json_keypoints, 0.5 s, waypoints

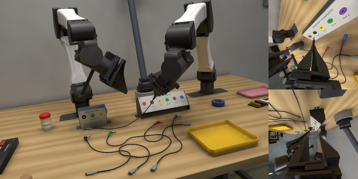R 224 -150 129, -13 79 -59, -99 -16 0, 35. L 243 -27 99, -49 -44 -75, 58 48 -66, 3. Camera 907 -266 329, -93 22 -28, 25 96 -9
{"right": {"points": [239.5, -245.2, 199.7, 251.0, -145.4, 128.4, 196.4, -154.3, 128.7]}, "left": {"points": [301.4, 26.1, 189.3, 249.4, -21.4, 91.5, 235.9, -32.7, 107.0]}}

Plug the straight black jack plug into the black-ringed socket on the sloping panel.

{"right": {"points": [239.5, -245.2, 199.6, 251.0, -145.4, 128.4, 196.4, -154.3, 128.6]}, "left": {"points": [297.7, 25.5, 184.7, 244.6, -22.8, 88.1, 233.1, -32.5, 101.3]}}
